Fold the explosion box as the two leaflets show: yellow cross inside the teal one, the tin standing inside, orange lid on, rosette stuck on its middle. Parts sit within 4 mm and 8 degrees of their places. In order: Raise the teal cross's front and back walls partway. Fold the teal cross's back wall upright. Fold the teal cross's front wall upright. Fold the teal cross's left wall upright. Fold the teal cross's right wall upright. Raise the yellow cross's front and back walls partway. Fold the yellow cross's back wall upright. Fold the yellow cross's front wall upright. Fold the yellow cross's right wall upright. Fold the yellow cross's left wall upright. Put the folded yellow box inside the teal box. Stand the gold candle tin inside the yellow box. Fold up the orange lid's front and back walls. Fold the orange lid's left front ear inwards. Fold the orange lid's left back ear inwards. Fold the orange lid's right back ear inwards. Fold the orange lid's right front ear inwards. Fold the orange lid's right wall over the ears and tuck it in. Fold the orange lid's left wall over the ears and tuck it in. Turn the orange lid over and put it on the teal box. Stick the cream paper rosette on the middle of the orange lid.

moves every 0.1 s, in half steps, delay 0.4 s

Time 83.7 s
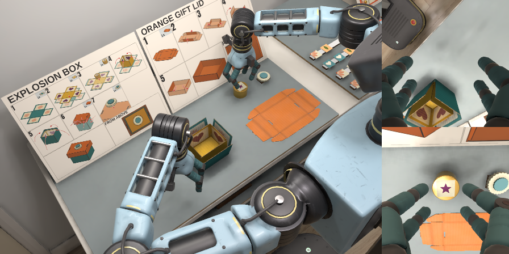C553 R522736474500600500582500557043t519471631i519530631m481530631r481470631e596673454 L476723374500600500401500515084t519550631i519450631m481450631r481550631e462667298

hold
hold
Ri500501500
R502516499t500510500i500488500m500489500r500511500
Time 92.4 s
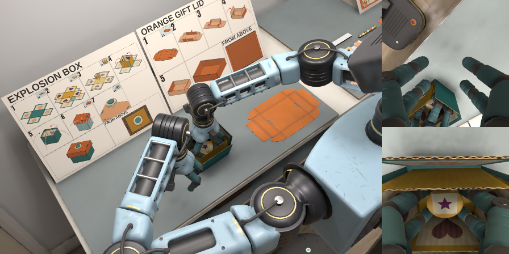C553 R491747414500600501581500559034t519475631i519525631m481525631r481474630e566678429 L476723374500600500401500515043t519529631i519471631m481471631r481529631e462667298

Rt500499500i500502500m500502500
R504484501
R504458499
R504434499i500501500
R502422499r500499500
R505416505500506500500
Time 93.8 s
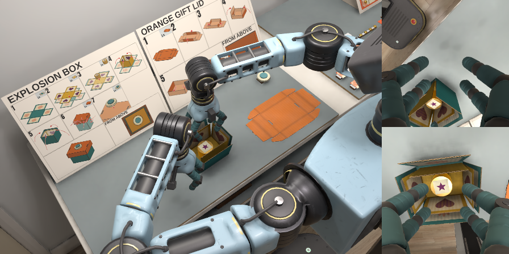C553 R493726421499600500591500542042t519471631i519529631m481529631r481471630e569668434 L478724377500600500401500515043t519529631i519471631m481471631r481529631e459667306

R512554542 L507548504
R512562511502518500500 L499560504
R515546489 L490546516
R521522474 L483520527
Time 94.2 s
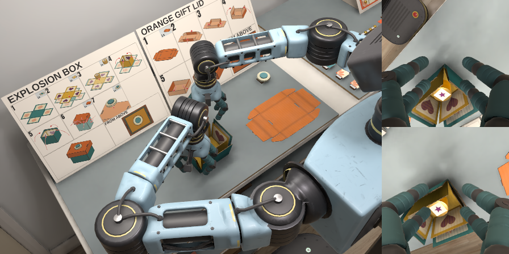C553 R495728436500600500600500498042t519471631i519529631m481529631r481471630e572669438 L486728389500600499401500515043t519529631i519471631m481471631r481529631e457668319

R527506468 L481504532
R521500468500500500500 L488498530
R505498472 L502498523
R491498477 L513498520
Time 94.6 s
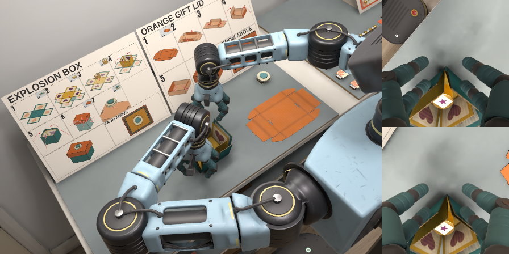C553 R496736438500600500599501485042t519471631i519529631m481529631r481471630e574673439 L485736390500600499401500515043t519529631i519471631m481471631r481529631e457671321

R482498481 L523500516
R485498486 L521500514
hold
R499500496
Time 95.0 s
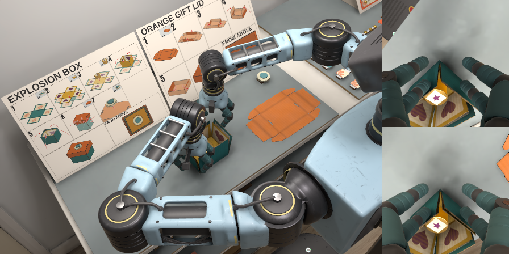C553 R499736433499600501599501485042t519471631i519529631m481529631r481471630e575673440 L484736395500600500401500515043t519529631i519471631m481471631r481529631e457671325

R500500500 L504498499
R504496509 L502494490
R508490525 L498490475
R510464534 L494464466
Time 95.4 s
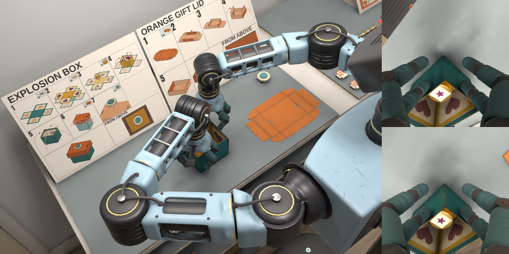C553 R496736431500600500599500485042t519471631i519529631m481529631r481471630e572673438 L486737397500600500401500515043t519529631i519471631m481471631r481529631e457671327

R511426530 L496426468
R508414518 L500416477
R506438508 L501438488
R505470503
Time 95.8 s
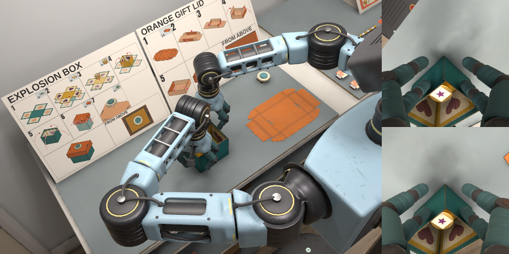C553 R496736433500600500599500485042t519471631i519529631m481529631r481471630e573673439 L486736395500600500401500515043t519529631i519471631m481471631r481530631e457671324

hold
hold
hold
R529502518500488500500t499505500i500495500m500495500r500505500 L542502515500530500500t500495500i500506500m500505500r500494500e499494535
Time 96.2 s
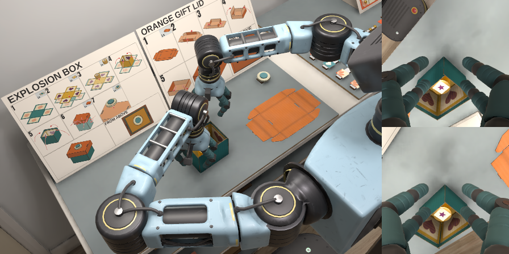C553 R497724436499600501599501485042t519471631i519529631m481529631r481471630e574668440 L485725392500600501401500515043t519529631i519471631m481471631r481530631e457668320

R552506538500476500500t499510500i500490500r500510500 L579504530500560500500t500490500i500510500r500490500e499496568
R573510556500466500500t500504500i500496500m500495500 L608506544500582500500t500496500i500505500m500505500r500494500e506496597
R581510562498462500500t500504500i500496500m500495500r500504500 L620508549500590500500t500496500i500505500m500505500r500495500
R582510560498462500500t500503500i500497500m500495500r500503500 L622508548500592500500t500497500i500503500m500505500r500497500
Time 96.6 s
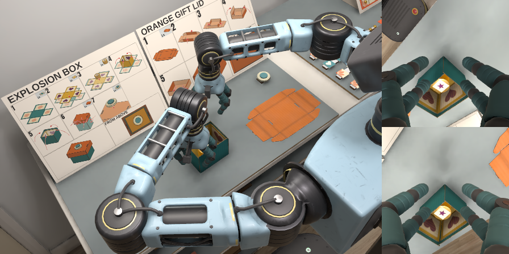C553 R497724437500600500599500485042t519471631i519529631m481529631r481471630e575667441 L485724392500600500401500516043t519529631i519471631m481471631r481530631e457667322

R580508558500462498500t500500501i500499500m500499500r500499500 L621510545500592500500t500498500m500503500
R580510558500462498500t500505499i500491498m500492498r500509498 L619510545502592499500t500492498i500513496m500512496r500487496
R580510558500462498500t500501500i500499500m500499500r500499500 L619510545502592499500t500498500i500505499m500505499r500496499
R576514557500462500500t500506498i500492498m500491498r500507498 L620512547502592499500t500492498i500511496m500512496r500489496
